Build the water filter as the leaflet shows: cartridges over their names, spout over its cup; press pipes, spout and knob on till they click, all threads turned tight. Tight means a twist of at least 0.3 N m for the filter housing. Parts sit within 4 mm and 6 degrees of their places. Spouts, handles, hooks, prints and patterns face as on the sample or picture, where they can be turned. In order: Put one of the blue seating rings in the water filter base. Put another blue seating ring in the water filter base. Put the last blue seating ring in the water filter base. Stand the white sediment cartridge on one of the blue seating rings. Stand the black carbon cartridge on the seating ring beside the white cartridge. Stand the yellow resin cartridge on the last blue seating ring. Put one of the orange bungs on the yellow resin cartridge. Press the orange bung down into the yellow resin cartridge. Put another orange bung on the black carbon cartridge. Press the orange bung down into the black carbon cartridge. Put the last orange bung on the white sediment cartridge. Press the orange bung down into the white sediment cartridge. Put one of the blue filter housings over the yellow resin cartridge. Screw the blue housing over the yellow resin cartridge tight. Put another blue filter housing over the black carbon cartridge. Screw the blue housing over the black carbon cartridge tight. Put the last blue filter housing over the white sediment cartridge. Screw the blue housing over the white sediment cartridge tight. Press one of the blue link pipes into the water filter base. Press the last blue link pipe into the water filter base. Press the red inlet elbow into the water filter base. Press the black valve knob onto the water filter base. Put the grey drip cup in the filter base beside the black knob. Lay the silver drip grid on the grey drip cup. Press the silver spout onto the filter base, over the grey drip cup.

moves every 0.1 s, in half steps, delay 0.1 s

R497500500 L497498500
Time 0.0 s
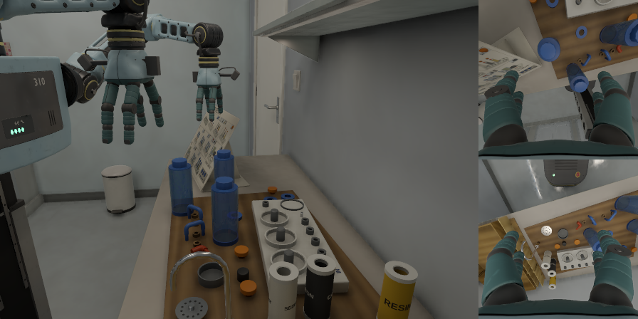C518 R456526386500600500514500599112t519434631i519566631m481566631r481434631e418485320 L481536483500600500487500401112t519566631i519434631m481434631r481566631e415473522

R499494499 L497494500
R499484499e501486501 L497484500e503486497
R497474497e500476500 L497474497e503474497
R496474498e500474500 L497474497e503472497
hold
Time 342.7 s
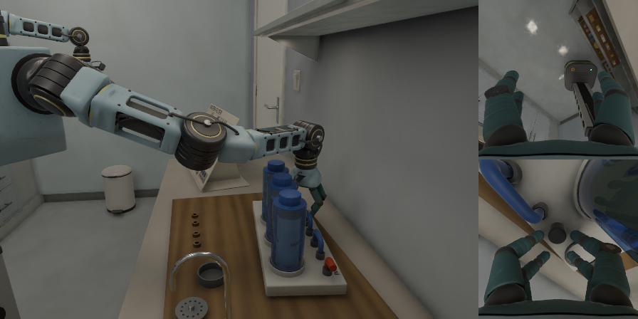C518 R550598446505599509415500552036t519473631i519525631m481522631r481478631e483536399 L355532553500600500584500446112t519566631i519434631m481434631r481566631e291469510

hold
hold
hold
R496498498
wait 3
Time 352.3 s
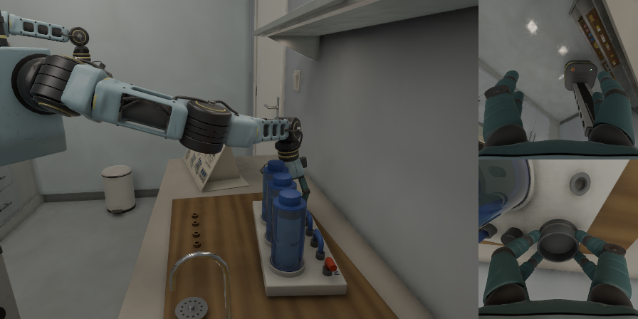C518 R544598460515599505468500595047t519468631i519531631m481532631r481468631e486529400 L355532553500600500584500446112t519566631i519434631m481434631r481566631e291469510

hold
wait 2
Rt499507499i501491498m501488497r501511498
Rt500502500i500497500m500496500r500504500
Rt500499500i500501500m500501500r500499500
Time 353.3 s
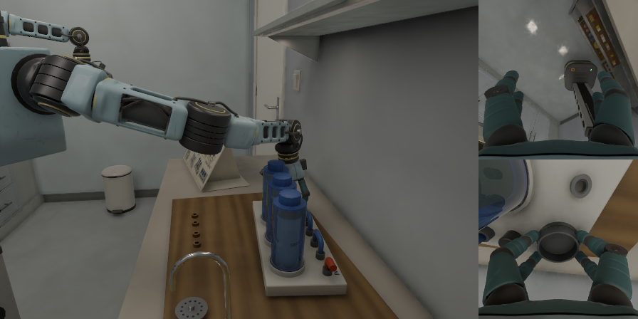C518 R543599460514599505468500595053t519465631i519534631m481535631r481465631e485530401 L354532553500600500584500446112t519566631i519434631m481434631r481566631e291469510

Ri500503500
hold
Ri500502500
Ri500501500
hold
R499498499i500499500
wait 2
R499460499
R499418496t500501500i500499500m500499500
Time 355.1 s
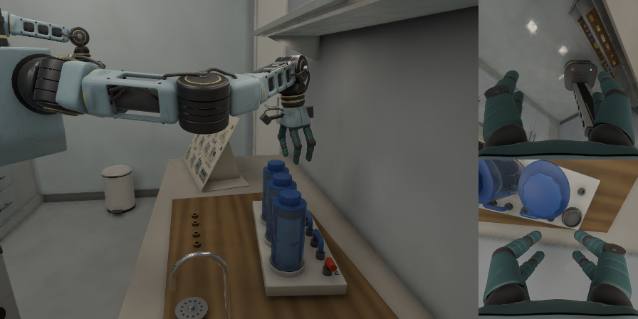C518 R541556444513599504472499596046t519468631i519531631m481531631r481469631e487515385 L355532553500600500584500446112t519566631i519434631m481434631r481566631e291469510

R388478347497508508500t500504499i500495499m500494499r500506499
R383506350497508508500t500503500i500499500m500498500r500502500
R382530355497508511500t500503500i500496500m500495500r500505500e392428368
R386548360498508510500t500503501i500498501m500499501r500501501
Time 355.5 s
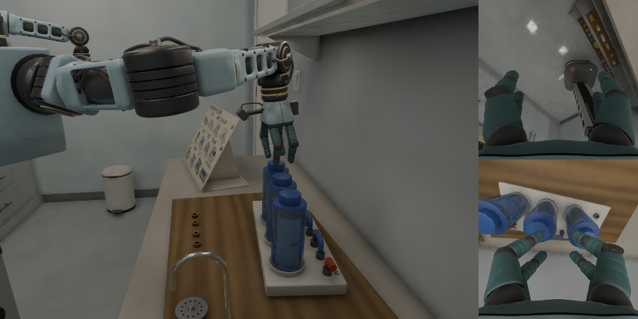C518 R525552420511599503477499597039t518472630i519527630m481526631r481473631e476504359 L355532552500600500584500446112t519566631i519434631m481434631r481566631e291469510

R392564363498508510500t500502500i500496500m500496500r500504500
R396578364498508510500t500503500i500498500m500498500r500502500
R402588367498508510500t500503499i500496499m500495499r500506499
R406594369498510510500t500504500i500497500m500498500r500502500e393472452
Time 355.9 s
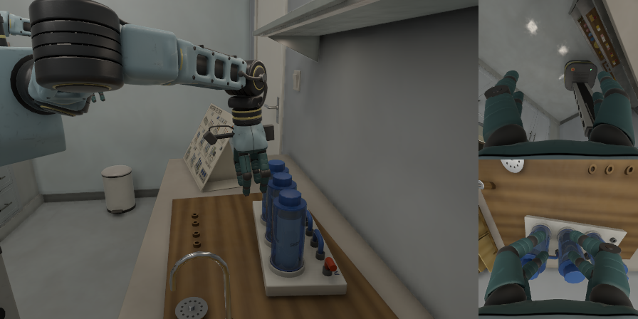C518 R508562399507600502481500598033t518475631i519524631m481523631r481477631e457494342 L354532553500600500584500446112t519566631i519434631m481434631r481566631e292469510

R411600375498510510500i500496499m500495499r500505499e405480462
R414604378498508507500t500503501i500497501m500498501r500502501e419488474
R414608375497508508500t500501500i500497500m500497500r500504500e426486479
R416610376497508508500t500505499i500492499m500492498r500509498e447480489
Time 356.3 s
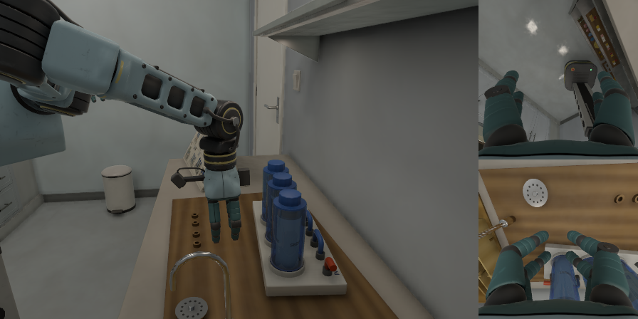C518 R494579379503600501485499599025t518479631i519520630m481520631r481481631e441490336 L354532553500600500584500446112t519566631i519434631m481434631r481566631e292469510

R436610410t500502500i500499500m500498500r500502500e500480506
R464602449t500506499i500494498m500493498r500507498e542492516
R487574483t500499501i500503501m500503501r500496501
hold
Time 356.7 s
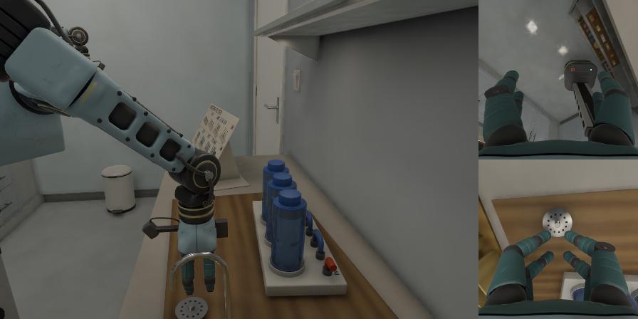C518 R485596365500600500488500599016t518483630i519516630m481515630r481486630e438488335 L354532553500600500584500446112t519566631i519434631m481434631r481566631e292469510

hold
Rt500499500m500503501
hold
hold
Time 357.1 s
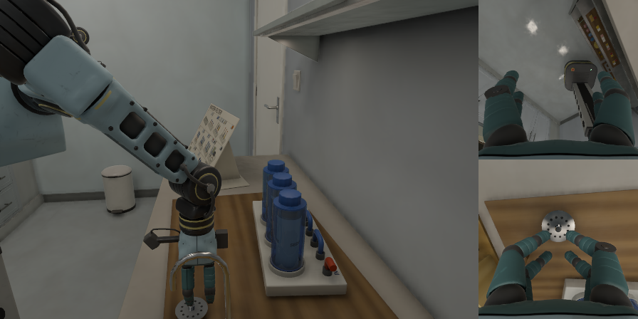C518 R485599365499600500489500599022t518481631i519519631m481518631r481482631e441488336 L355532553500600500584500446112t519566631i519434631m481434631r481566631e292469510

R500516500500502497500
R503532500
R501542499
R501540499
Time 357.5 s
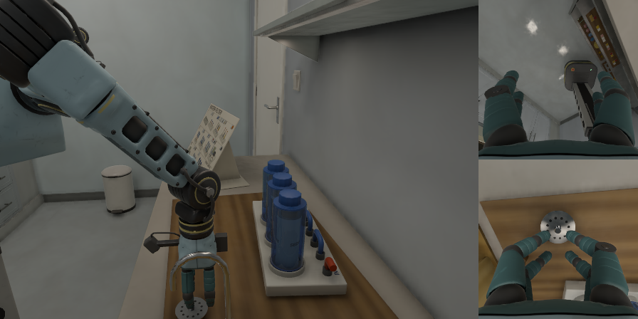C518 R485602365500600500489500599022t518481631i519519631m481519631r481482631e443489337 L354532553500600500584500446112t519566631i519434631m481434631r481566631e292469510

R499528499
hold
hold
Rt500505500i500496500m500495500r500504500
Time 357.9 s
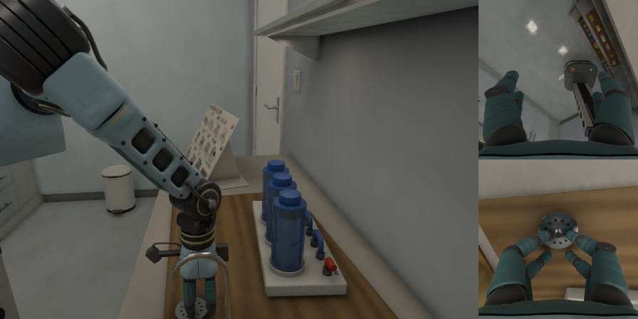C518 R485606365501600500489500599022t518481631i519519631m481519631r481482631e446491337 L354532553500600500584500446112t519566631i519434631m481434631r481566631e292469510

hold
Ri500496500m500495500r500504500
Rt500505500i500496500m500495500r500504500
Rt500505500i500496500m500495500r500504500
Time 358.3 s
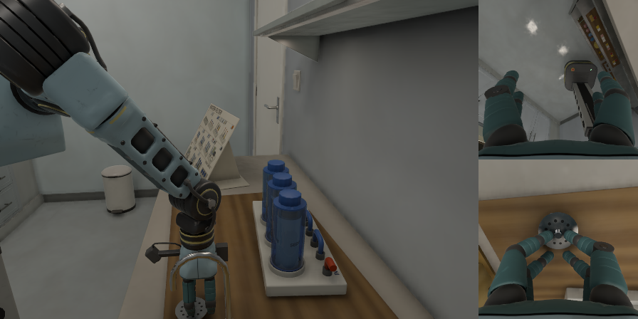C518 R485606365500600500489500599014t518486631i519516631m481514631r481485631e446491337 L354532553500600500584500446112t519566631i519434631m481434631r481566631e292469510

Ri500496500m500495500r500504500
Rt500499500i500496500m500495500r500504500
Rt500499500i500501500m500495500r500504500
Ri500501500m500495500r500504500
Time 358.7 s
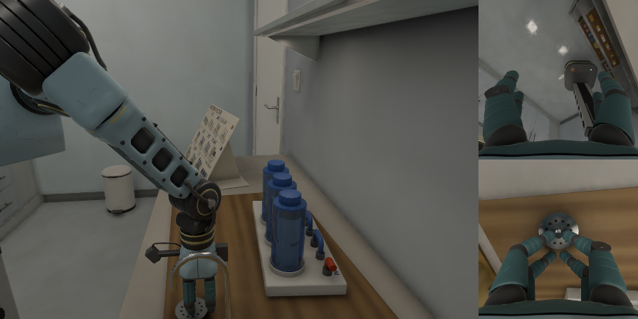C518 R485606365500600500489500599009t518488631i519513631m481509631r481490631e446491337 L354532553500600500584500446112t519566631i519434631m481434631r481566631e292469510

Rm500496500r500504500
Rr500505500
Rt500503499i500496499m500495498r500504498
Rt500506497i500490496m500490494r500509495
Rt500509496i500485494m500485492r500513492
Rr500513493
